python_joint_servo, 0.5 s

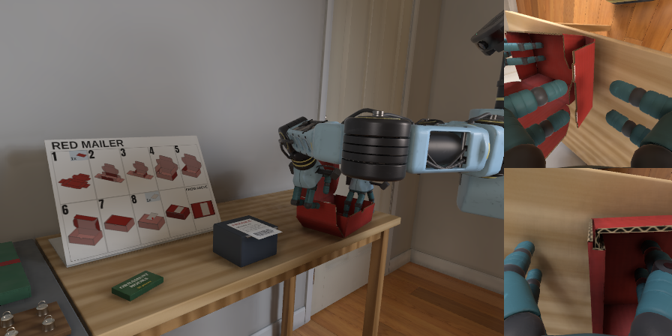R joints 88 40 -99 110 84 -82 -17, 424 -124 16, 0 -2 -100, 4 100 -2, 112, tips 19 -66 131, 19 66 131, -19 66 131, -19 -66 131. L joints 94 72 -94 113 118 -67 -54, 430 183 119, 0 -56 -83, 0 83 -56, 39, tips 19 28 112, 19 -27 112, -19 -28 112, -19 27 112. Torso joints 575. Base. Camera 11 989 361, 62 -77 -18, -78 -63 4
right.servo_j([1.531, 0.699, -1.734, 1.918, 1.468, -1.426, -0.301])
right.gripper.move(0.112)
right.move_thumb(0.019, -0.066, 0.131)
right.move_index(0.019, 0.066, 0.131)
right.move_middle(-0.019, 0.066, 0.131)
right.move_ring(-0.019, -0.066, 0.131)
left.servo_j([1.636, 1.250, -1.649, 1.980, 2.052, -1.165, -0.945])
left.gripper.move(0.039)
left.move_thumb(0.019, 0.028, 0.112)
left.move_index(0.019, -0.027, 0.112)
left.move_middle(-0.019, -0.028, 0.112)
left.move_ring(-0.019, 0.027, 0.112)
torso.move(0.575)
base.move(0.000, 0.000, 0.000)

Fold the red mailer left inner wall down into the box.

right.servo_j([1.526, 0.660, -1.755, 1.891, 1.454, -1.450, -0.284])
right.gripper.move(0.101)
right.move_index(0.019, 0.062, 0.132)
right.move_middle(-0.019, 0.063, 0.132)
left.servo_j([1.452, 1.280, -1.680, 1.913, 2.155, -0.993, -1.202])
left.move_ring(-0.019, 0.028, 0.112)
